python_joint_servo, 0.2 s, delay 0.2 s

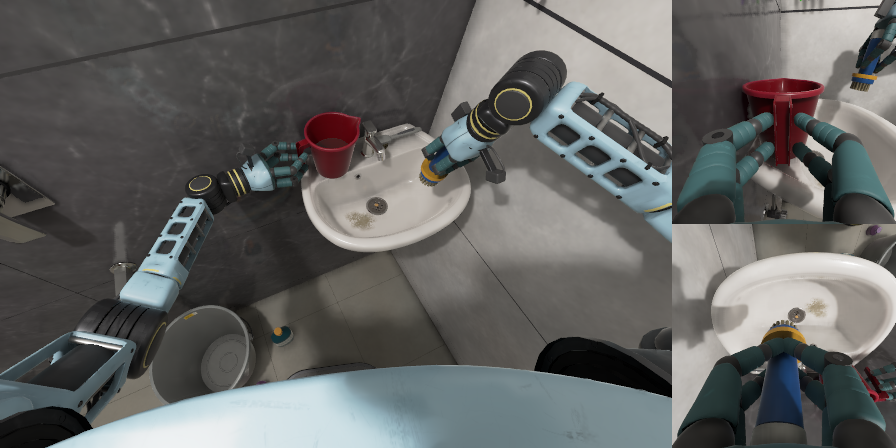R joints 44 63 -42 116 66 -85 -64, 496 -268 1071, 32 10 -94, -28 96 0, 0, tips 19 -5 128, 19 5 129, -19 12 129, -19 -15 130. L joints 28 11 -23 59 113 -52 -9, 607 20 1005, 42 -91 -4, -91 -42 -1, 20, tips 19 18 131, 19 -18 131, -19 -19 132, -19 18 131. Torso joints 821. Base. Camera 121 -9 1505, 51 -6 -86, -12 -99 0
right.servo_j([0.761, 1.097, -0.732, 2.022, 1.150, -1.475, -1.121])
right.gripper.move(0.000)
right.move_thumb(0.019, -0.005, 0.128)
right.move_index(0.019, 0.005, 0.129)
right.move_middle(-0.019, 0.012, 0.129)
right.move_ring(-0.019, -0.015, 0.130)
left.servo_j([0.489, 0.199, -0.402, 1.027, 1.980, -0.911, -0.150])
left.gripper.move(0.020)
left.move_thumb(0.019, 0.018, 0.131)
left.move_index(0.019, -0.018, 0.131)
left.move_middle(-0.019, -0.019, 0.132)
left.move_ring(-0.019, 0.018, 0.131)
torso.move(0.821)
base.move(0.000, 0.000, 0.000)

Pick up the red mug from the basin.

right.servo_j([0.761, 1.097, -0.731, 2.023, 1.150, -1.475, -1.121])
right.move_thumb(0.018, 0.011, 0.118)
right.move_index(0.019, -0.024, 0.108)
right.move_middle(-0.019, -0.021, 0.108)
right.move_ring(-0.019, 0.020, 0.108)
left.servo_j([0.487, 0.203, -0.399, 1.030, 1.981, -0.915, -0.149])
left.gripper.move(0.019)
left.move_middle(-0.019, -0.018, 0.131)
left.move_ring(-0.019, 0.018, 0.132)
